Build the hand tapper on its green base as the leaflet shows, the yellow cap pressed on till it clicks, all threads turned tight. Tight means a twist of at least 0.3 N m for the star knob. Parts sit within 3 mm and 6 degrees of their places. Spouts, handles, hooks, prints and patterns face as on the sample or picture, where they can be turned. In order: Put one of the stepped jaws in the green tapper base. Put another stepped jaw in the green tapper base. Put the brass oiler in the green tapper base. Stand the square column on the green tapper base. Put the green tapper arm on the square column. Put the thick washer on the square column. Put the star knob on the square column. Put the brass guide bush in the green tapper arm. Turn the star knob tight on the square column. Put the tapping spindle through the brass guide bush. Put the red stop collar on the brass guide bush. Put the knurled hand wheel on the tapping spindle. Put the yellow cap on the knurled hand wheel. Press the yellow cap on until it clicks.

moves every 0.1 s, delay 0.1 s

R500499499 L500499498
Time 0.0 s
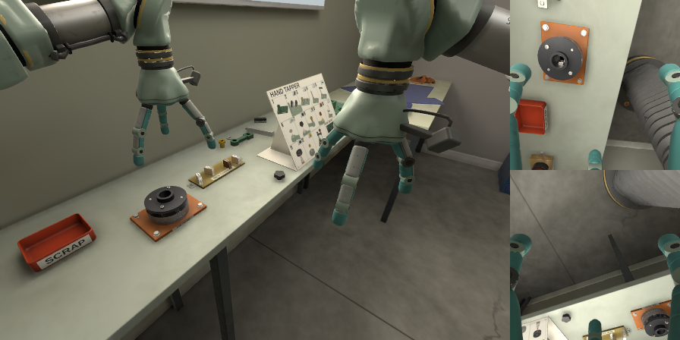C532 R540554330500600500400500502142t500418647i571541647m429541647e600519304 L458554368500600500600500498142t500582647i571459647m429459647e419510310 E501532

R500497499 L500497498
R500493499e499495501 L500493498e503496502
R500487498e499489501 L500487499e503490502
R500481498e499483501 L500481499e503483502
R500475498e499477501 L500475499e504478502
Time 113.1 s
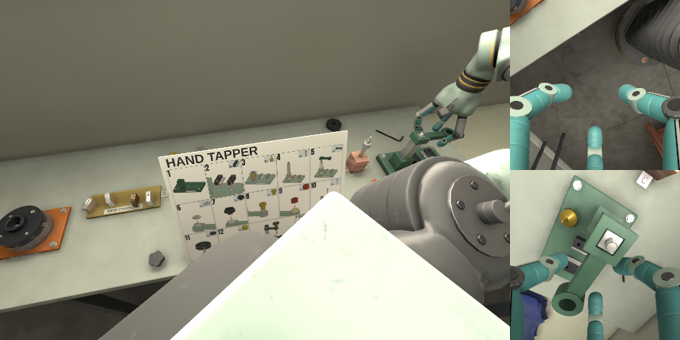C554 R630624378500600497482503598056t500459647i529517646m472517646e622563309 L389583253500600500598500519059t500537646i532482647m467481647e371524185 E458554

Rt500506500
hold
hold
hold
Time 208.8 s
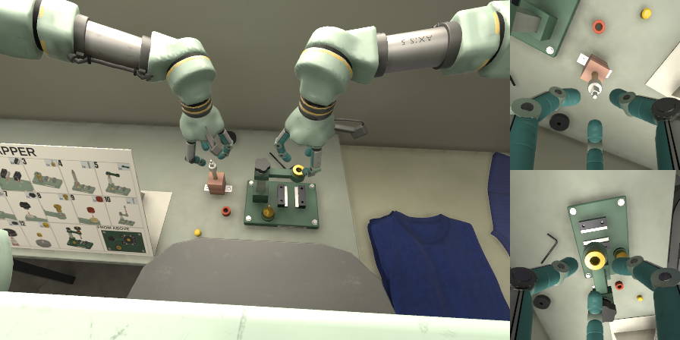C556 R527610334500600500431500427044t500470647i526515647m474515647e594535318 L472620346500600500444500417038t500527646i523487646m477486647e412530325 E503556

L500540498
L500533499
L500518499
hold
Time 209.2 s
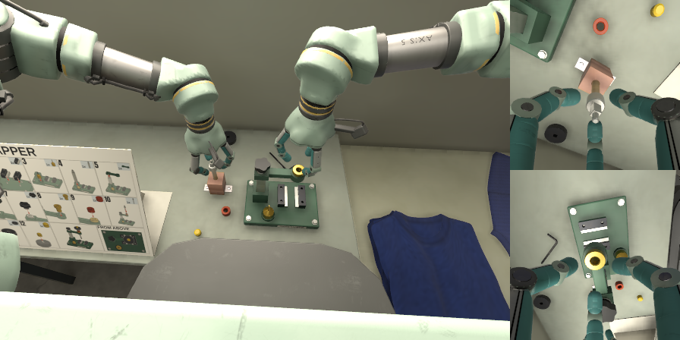C556 R527610334500600500431500427044t500470647i526515647m474515647e594535318 L472632345500600500444500417038t500527646i523487646m477486647e414538326 E503556

hold
L500499498t500496500i497502500m504502500
Lt500495500i496502500m504503500
Li496502500m505503500
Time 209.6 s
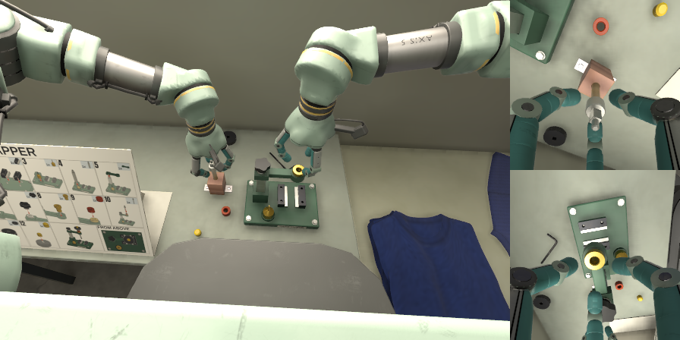C556 R527610334500600500431500427044t500470647i526515647m474515647e594535318 L472632345500600501444501417033t500524646i522488647m479488647e413538327 E503556

Lt500495500i496502500m505503500
Lt500495500i496502500m505503500
Lt500495500i496502500m505503500
Lt500495500i496502500m505503500
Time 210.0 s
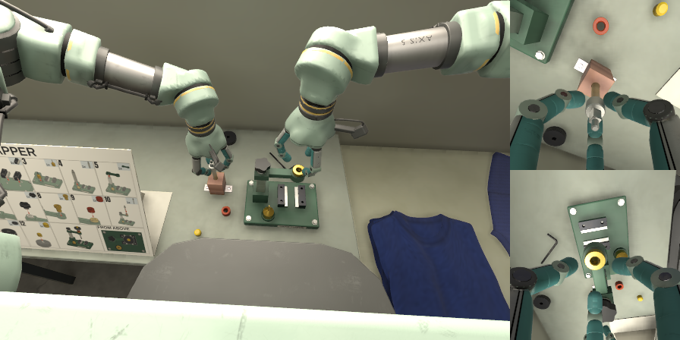C556 R527610334500600500431500427044t500470647i526515647m474515647e594535318 L472632345500600501444501417021t500518647i517490647m484491647e414538327 E503556

Lt500495500i496503500m505503500
Lt500499500i499500500m502501499
Lt500495497i493504496m508505495
Lt500490494i486508492m515509491
R500499499 Lt500485492i482510489m519511488
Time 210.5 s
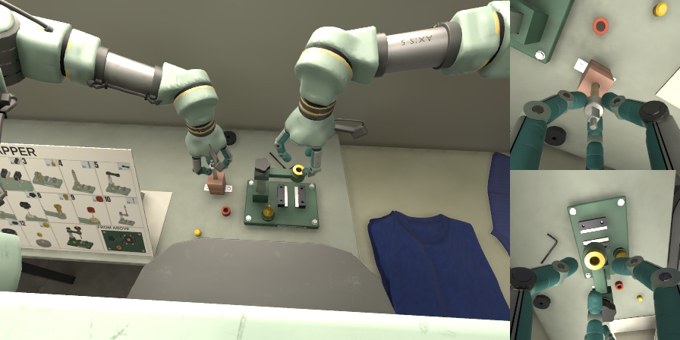C556 R527610334500600500431500427044t500470647i526515647m474515647e594535318 L472632345500600501444501417018t500517647i516491647m486492647e414538327 E503556

Lt500486493i483510490m518510489
Lt500491496i488507494m512507493
hold
hold
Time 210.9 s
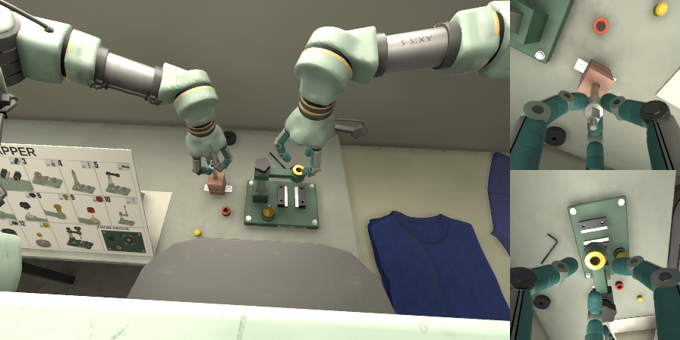C556 R527610334500600500431500427044t500470647i526515647m474515647e594535318 L472632345500600501444501417016t500516646i515491646m487493646e414538327 E503556

L500494499
L500490499
L500481499
L500475498
L500467498
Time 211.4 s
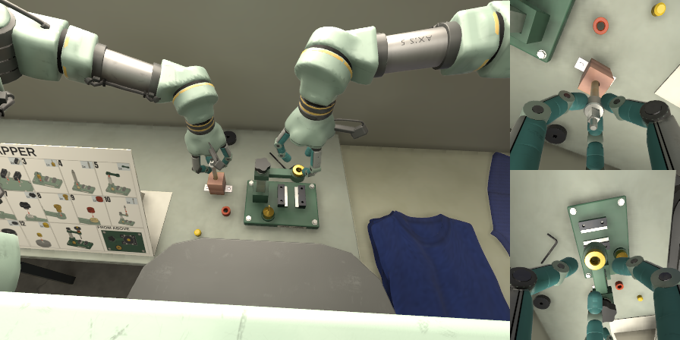C556 R527610334500600500431500427044t500470647i526515647m474515647e594535318 L472629345501600501444501417016t500516646i515491646m487493646e413535326 E503556

L500464498t500489495i487508493m514507492
L501464498t500488494i485509491m516508491
L501469498t500487493i483510490m517509489
L501479499
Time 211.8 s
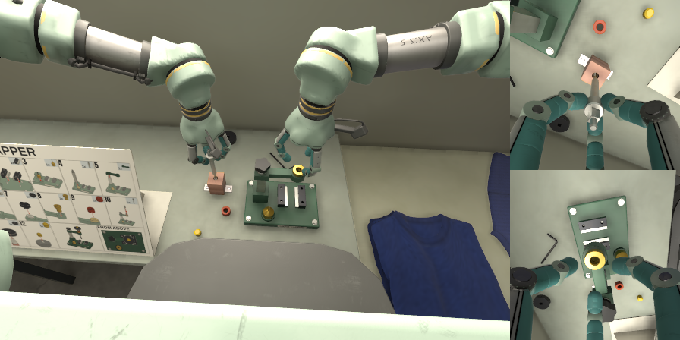C556 R527610334500600500431500427044t500470647i526515647m474515647e594535318 L472618345501600501444501417016t500516646i515491646m487492646e412528324 E503556

L500489499m517510490
Lt500487494
hold
hold
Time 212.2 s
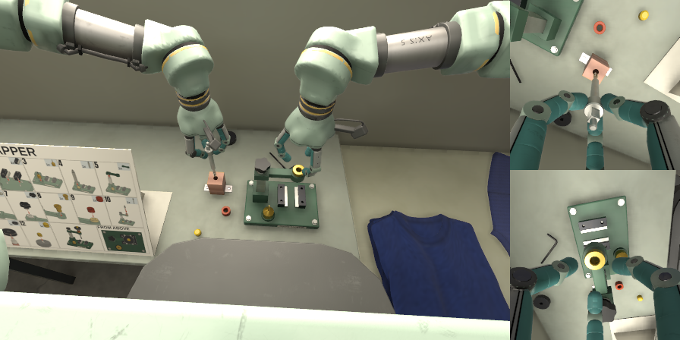C556 R527610335500600500431500427044t500470647i526515647m474515647e594535318 L472614345500600501444501417016t500516646i515491646m487493646e411526323 E503556

R490498494 L499493501500494500500
R479496489 L498486503500488500500
R462494481 L495477509500483500500
R450492476 L493471513500481500500
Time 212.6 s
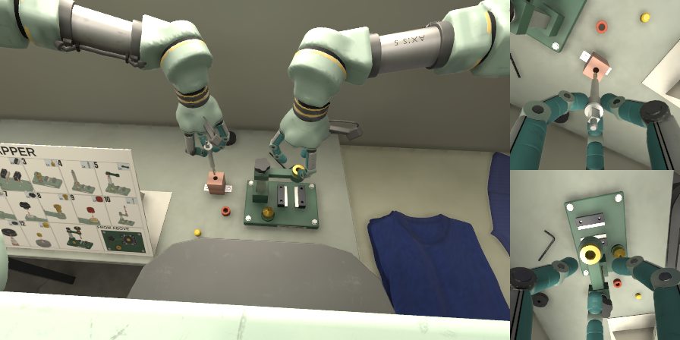C556 R521609332500600500431500427044t500470647i526515647m474515647e589535320 L472611346500600501453501412016t500516646i515491646m487493646e410525322 E503556

R442493473 L491468517500481500500
R439496472 L491467518500482500500
R440505475 L491467518500482500500
R442515478 L492467519500482500500
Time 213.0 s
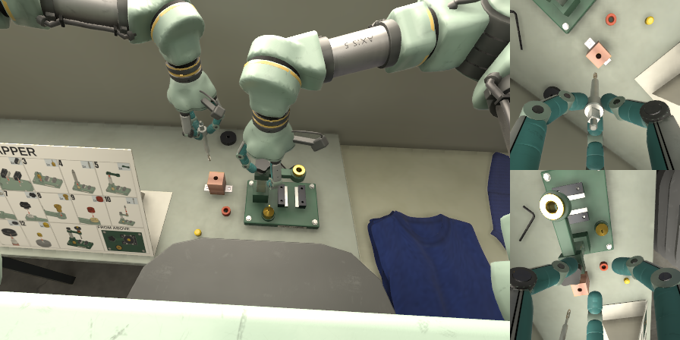C556 R502608324500600500431500427044t500470647i526515647m474515647e571535326 L469601353500600500473500404016t500516646i515491646m487493646e410520320 E503556

R449530486 L493467519500482500500
R458543493 L493468519500481500500
R469553501 L494471516500482500500
R478559506 L495476513500482500500
